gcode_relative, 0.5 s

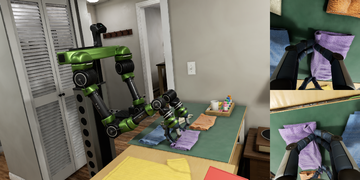R 596 -103 852, 1 1 -100, -100 5 -1, 0, tips 0 -8 144, 12 6 146, -12 6 147. L 591 69 851, 0 0 -100, 100 3 0, 0, tips 0 6 143, 12 -10 146, -12 -10 146. Base. Camera 1072 -1150 1437, -54 81 -22, 84 53 -12

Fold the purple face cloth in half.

T1 G91 G1 X-5.3 Y-0.2 Z-0.3 A0.0 B0.0 C0.0 S8.7
T1 M100 (thumb) 0.0 -24.7 11.7
T1 M100 (index) 0.0 22.3 8.2
T1 M100 (middle) 0.0 23.8 9.0
T2 G91 G1 X-5.6 Y0.5 Z-0.2 A0.0 B0.0 C0.0 S12.7
T2 M100 (thumb) 0.0 26.4 11.3
T2 M100 (index) 0.0 -19.6 7.7
T2 M100 (middle) 0.0 -19.9 7.0
